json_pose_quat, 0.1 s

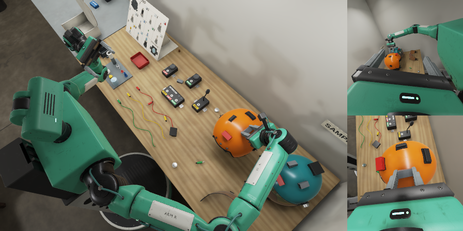R 653 -375 275, 4 64 -76, 100 -1 5, 38. L 329 162 524, 14 -99 -7, -90 -9 -43, 110. Base. Camera 252 -543 1205, 19 42 -89, 78 -61 -12
{"right": {"position": [0.653, -0.375, 0.275], "rotation": [0.225, -0.662, -0.666, -0.260], "gripper": 0.038}, "left": {"position": [0.329, 0.162, 0.524], "rotation": [0.324, 0.432, -0.591, 0.599], "gripper": 0.110}, "base": [0.000, 0.000, 0.000]}

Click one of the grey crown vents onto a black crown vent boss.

{"right": {"position": [0.652, -0.371, 0.277], "rotation": [0.225, -0.661, -0.666, -0.262], "gripper": 0.028}, "left": {"position": [0.330, 0.162, 0.523], "rotation": [0.324, 0.432, -0.590, 0.600]}, "base": [0.000, 0.000, 0.001]}
